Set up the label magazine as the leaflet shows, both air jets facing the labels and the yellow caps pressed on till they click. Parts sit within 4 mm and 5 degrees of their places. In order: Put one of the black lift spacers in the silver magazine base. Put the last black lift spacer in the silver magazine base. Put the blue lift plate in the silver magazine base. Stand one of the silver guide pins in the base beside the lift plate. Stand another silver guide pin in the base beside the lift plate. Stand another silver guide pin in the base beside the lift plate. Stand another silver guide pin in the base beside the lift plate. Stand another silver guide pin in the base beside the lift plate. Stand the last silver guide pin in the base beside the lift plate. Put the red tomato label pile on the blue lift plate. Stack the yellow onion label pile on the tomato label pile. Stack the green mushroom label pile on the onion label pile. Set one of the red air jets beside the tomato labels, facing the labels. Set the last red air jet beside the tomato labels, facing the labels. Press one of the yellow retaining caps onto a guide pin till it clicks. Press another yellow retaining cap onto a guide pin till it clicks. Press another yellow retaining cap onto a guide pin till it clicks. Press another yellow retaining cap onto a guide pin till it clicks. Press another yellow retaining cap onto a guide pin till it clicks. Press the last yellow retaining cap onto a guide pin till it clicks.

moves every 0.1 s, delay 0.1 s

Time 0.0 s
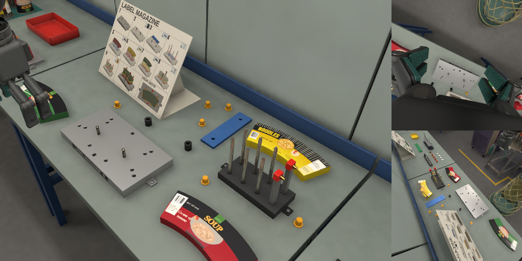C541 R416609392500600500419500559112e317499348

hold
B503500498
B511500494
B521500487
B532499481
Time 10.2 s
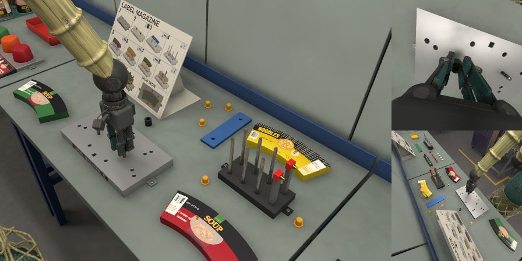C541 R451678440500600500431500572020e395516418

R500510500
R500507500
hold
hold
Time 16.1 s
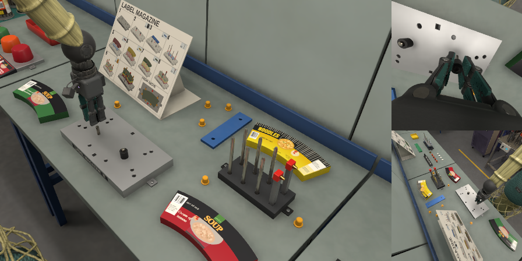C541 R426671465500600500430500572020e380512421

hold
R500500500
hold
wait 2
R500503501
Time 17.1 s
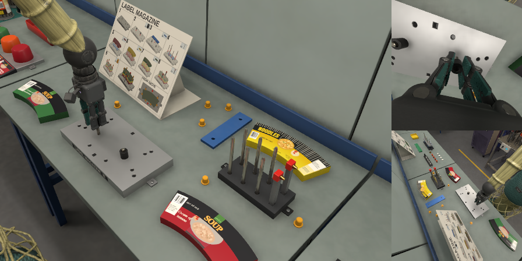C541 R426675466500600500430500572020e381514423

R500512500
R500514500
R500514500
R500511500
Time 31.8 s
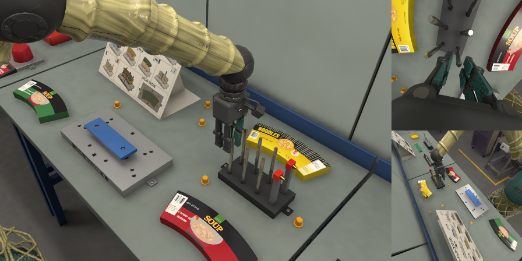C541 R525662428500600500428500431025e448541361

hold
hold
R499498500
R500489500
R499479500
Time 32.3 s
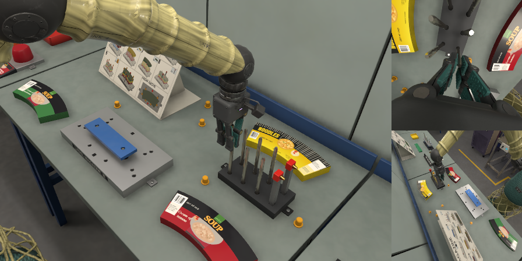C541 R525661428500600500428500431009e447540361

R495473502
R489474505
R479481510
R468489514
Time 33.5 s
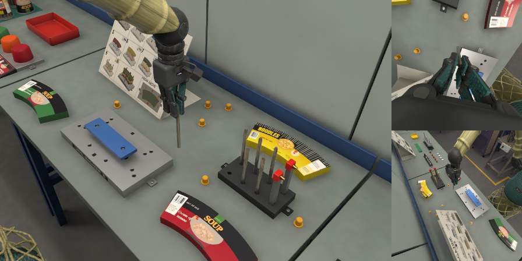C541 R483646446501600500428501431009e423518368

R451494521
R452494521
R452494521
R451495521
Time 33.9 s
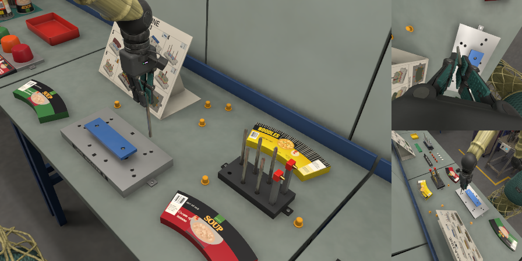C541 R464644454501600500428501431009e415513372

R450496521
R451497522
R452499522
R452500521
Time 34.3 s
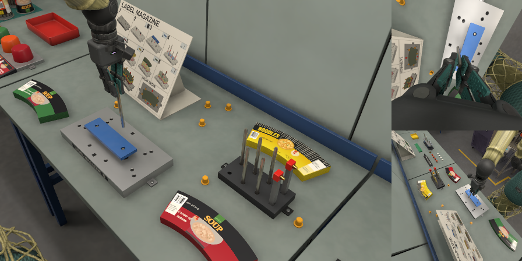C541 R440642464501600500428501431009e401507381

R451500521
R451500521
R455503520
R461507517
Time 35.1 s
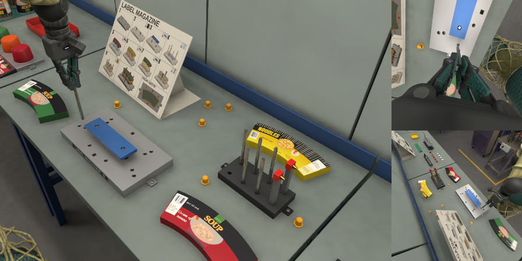C541 R410648478500600500428500431009e388505396

R500506500500499500500
R500501500
hold
hold
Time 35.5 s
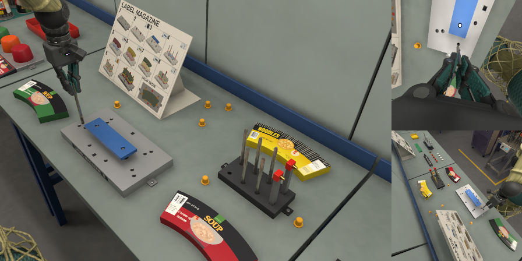C541 R409652478500600500428500430009e390507399

hold
R502504497
R504508495
R504508496
R503507498
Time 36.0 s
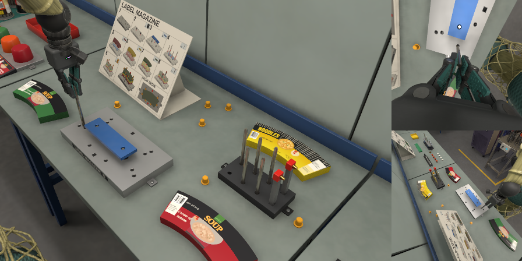C541 R410654477500600500428500430009e390507399

R500508499
R499510500
R500512500
R500513500
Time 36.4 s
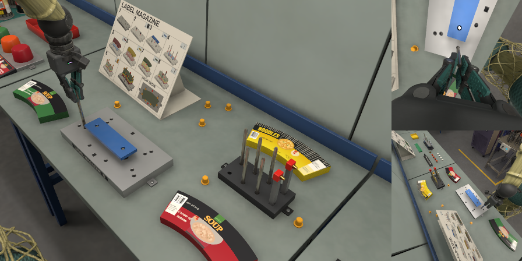C541 R411658477500600500428500430009e391508401

R500510500
R499506500
R499503500
hold
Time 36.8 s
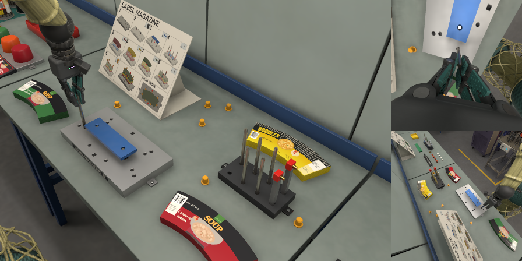C541 R411661477501600500428500430009e392510405

hold
R500502500500500501517
hold
R500500500
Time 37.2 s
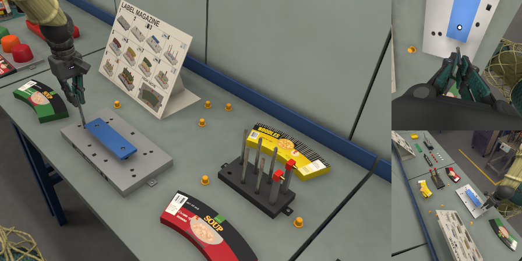C541 R411662476500600500428500430025e393510405

R500496500
R500486500
R501477500
R508467497
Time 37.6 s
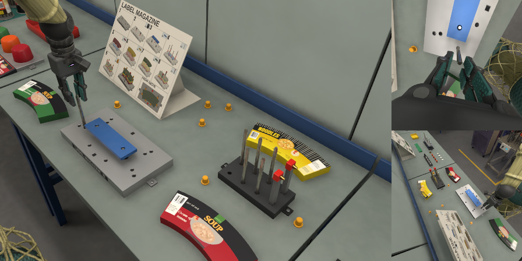C541 R411656477500600500428500430026e392508400

R517463494
R529470491
R538480488
R546489486e518503482
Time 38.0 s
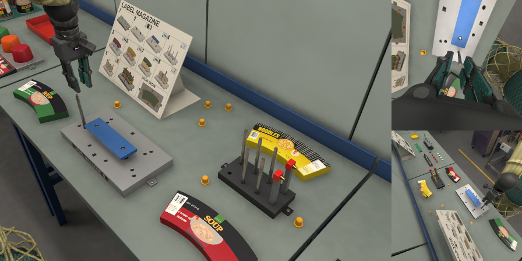C541 R420644473500600500428500430026e394506390

R551495485
R552497484
R553498483
R553497484
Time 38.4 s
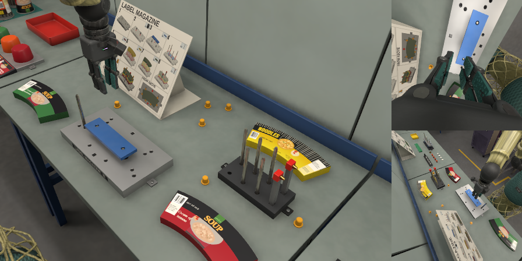C541 R442642466499600500428499430026e404508382

R552497484500500499500
R552497484
R553497483
R553497484
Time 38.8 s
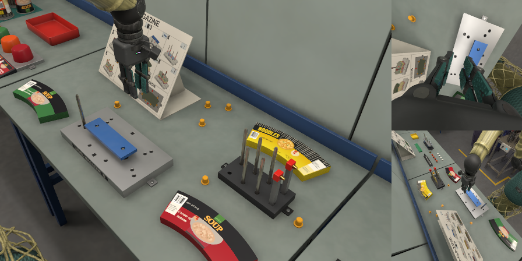C541 R468640458499600500428500430026e417515373

R553497484
R552498484
R552497485
R553497484
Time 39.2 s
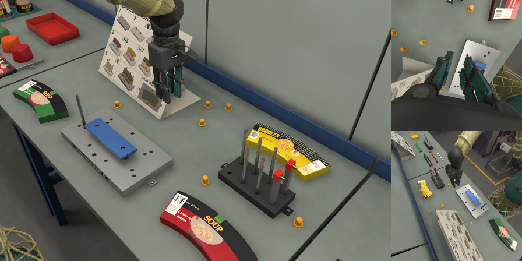C541 R487639452499600500428499430026e425519369

R553497484
R552497484
R552497484
R551499485500501499500
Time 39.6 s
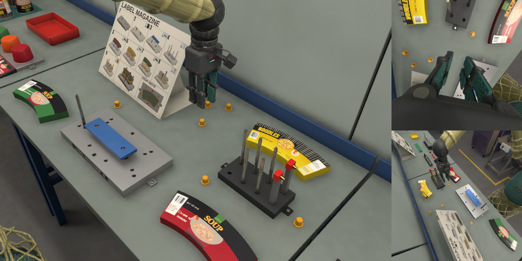C541 R511638444499600500428499430026e435527366

R548504486
R541515488
R533526490
R520532494
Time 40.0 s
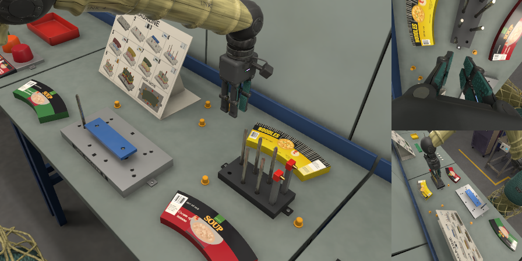C541 R530642438499600500428499431026e444537366

R510534498
R502531500
R499527500
R499521501
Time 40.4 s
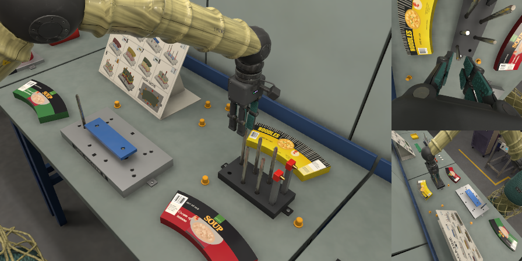C541 R534656437500600500428500431026e451545369

R499515501
R499508500
R499502500
hold
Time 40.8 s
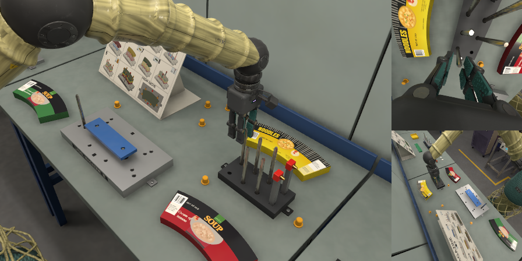C541 R534662437500600500428500431026e452547370

hold
hold
R500499500501500500474
hold
R499499500500500500500
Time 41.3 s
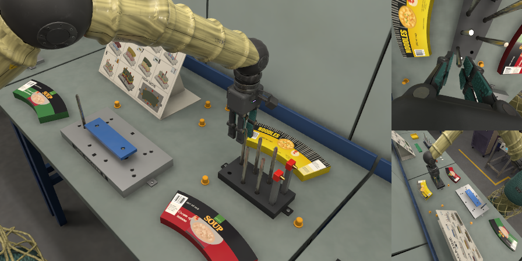C541 R534662436500600500428500431018e453547369

R499500501
hold
hold
R500494500
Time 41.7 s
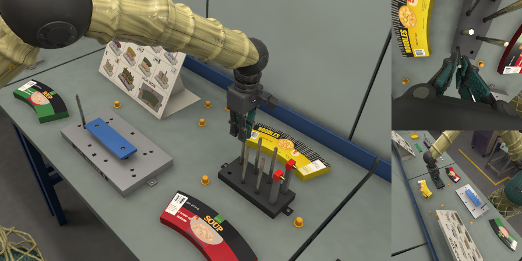C541 R534662437500600500428500431009e453547369

R500483500
R497474502
R491471503
R483477508
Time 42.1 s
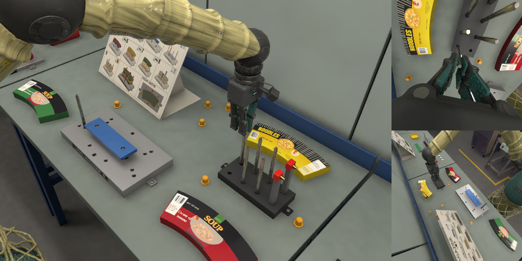C541 R534654437500600500428500431009e451545368

R472487513
R462494517
R454495520
R450495522
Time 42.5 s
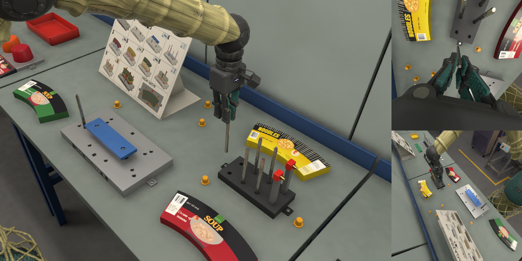C541 R521649443501600500428501431009e444537369

R448496523
R449496522
R450495522
R450496522
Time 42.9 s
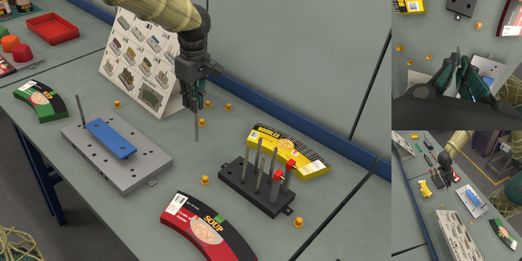C541 R499648453501600500428501431009e434528373

R450496522
R450496522
R450496522
R450496522
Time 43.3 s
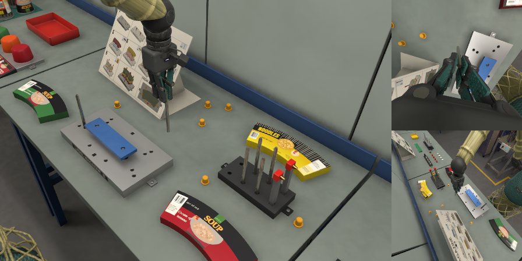C541 R474646463501600500428501431009e422519381

R450496522
R450496523
R450496523
R449496523
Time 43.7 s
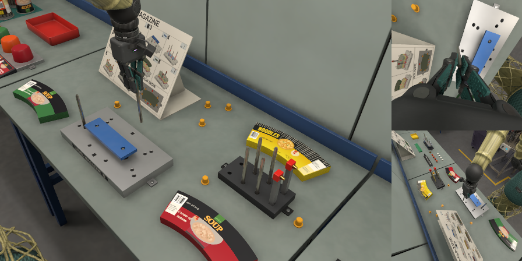C541 R455645472501600501428501431009e413514386

R450495522500499500500
R453497521
R458498519500500501500
R467505515
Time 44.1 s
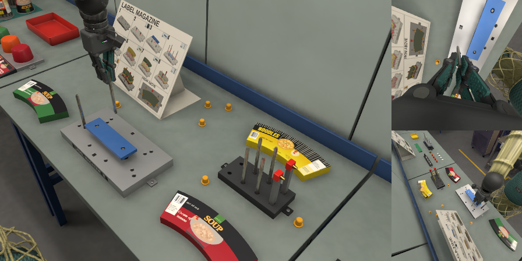C541 R434643481501600500428501430009e402510394

R479514510
R489519505
R496517502
R499511500
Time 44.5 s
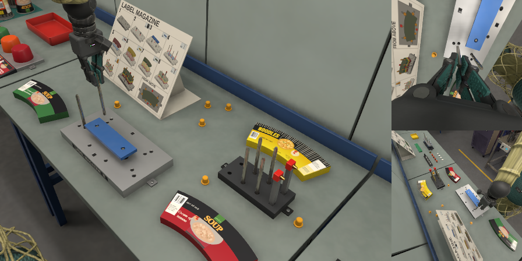C541 R426650485500600500428500431009e399511401

hold
hold
hold
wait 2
R502504497
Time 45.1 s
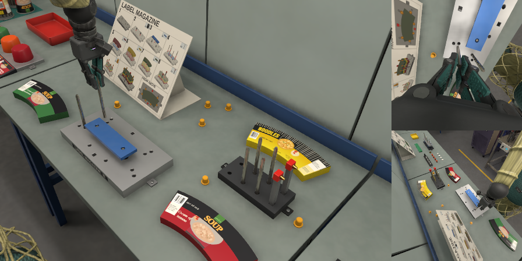C541 R426651485500600500428500431009e399512402

R505509494
R504510495
R502508498
R501508499
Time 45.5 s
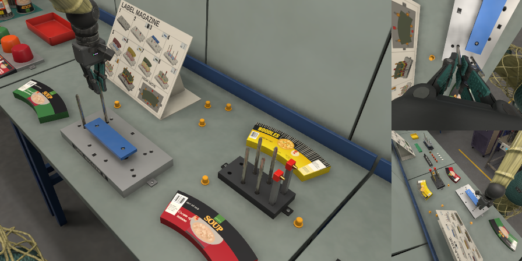C541 R427655483500600500428500431009e401512402

R500509500
R500511500
R500513500
R500511500
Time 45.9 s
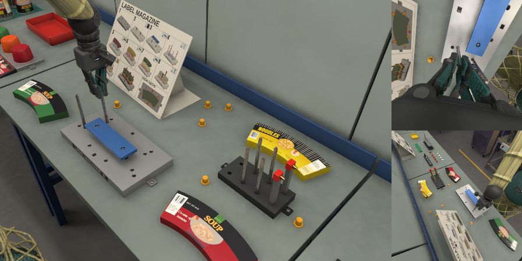C541 R428660483500600500428500431009e403515406

R499507500
R499503500
hold
hold
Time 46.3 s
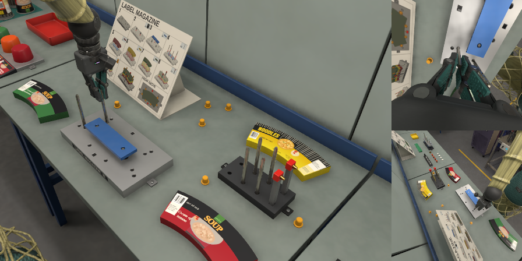C541 R427661483500600500428500431009e403515407

R500502500500500500517
hold
R500500500
R500495500
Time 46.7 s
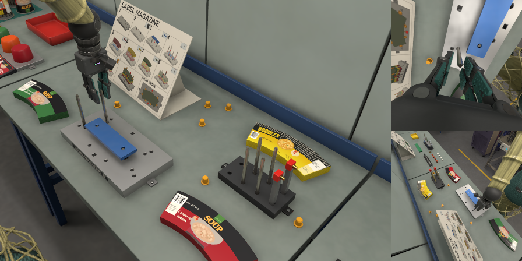C541 R427662483500600500428500431026e402515407

R500487499
R501478498
R508470493
R516467487
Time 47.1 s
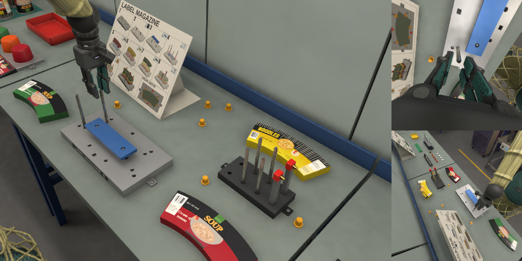C541 R429653482501600500428501431026e401512400

R525473480
R532482475
R539490472
R542494470
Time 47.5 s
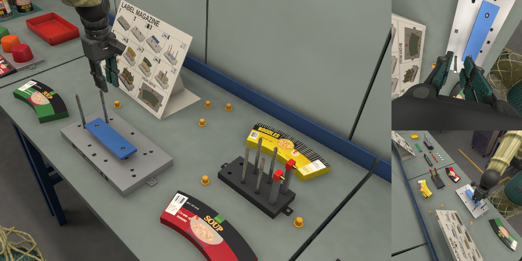C541 R440645473500600501428501431026e404510390

R544496470
R543496471
R544496473
R545495473
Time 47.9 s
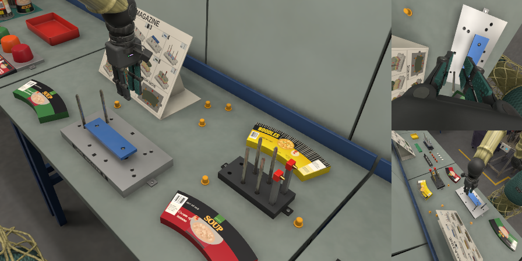C541 R461643459500600501428500431026e415513375

R546495474
R545496475
R546496475
R546496475
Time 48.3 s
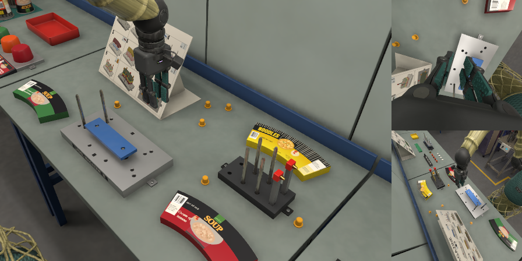C541 R481641447500600500428500431026e423518365

R547495476
R547495476
R547495476
R546496477
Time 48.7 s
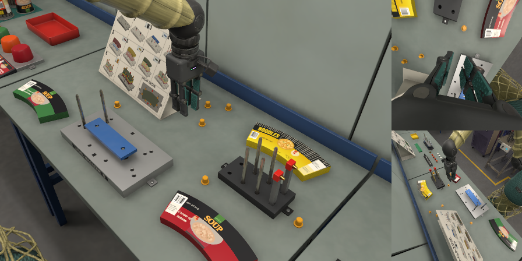C541 R502639436500600500428500431026e431524358

R546496476
R546496476
R544500477
R540506478
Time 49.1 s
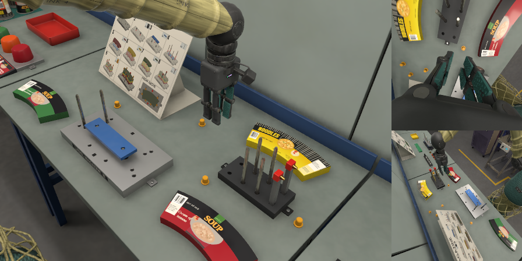C541 R521638426500600500428500431026e439531354

R533517481
R526527486
R516532492
R507532496
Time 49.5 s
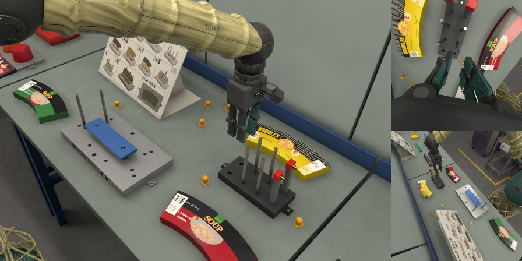C541 R533649419500600500428500431026e446539354

R501529499
R499525501
R499520501
R499514500501500500500
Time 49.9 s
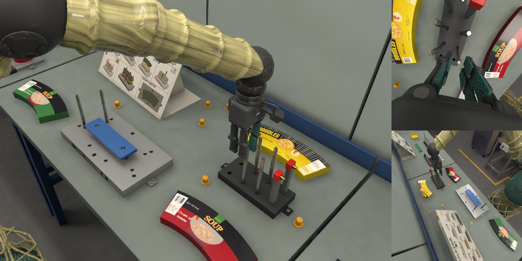C541 R534659418500600500428500431026e449543355

R499507500
hold
hold
R499499501500500500474
